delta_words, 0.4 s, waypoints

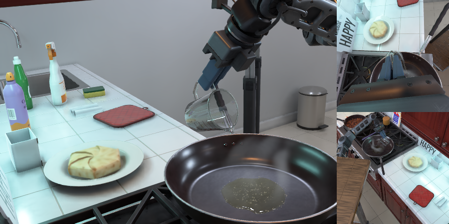R 70 197 726, -43 78 45, 74 3 67, 9. Camera 471, -2 34 94, 100 6 0

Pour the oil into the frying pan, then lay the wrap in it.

R left 24 up 5 away 33 tipnear 10 cw 12 tipright 8 close 8
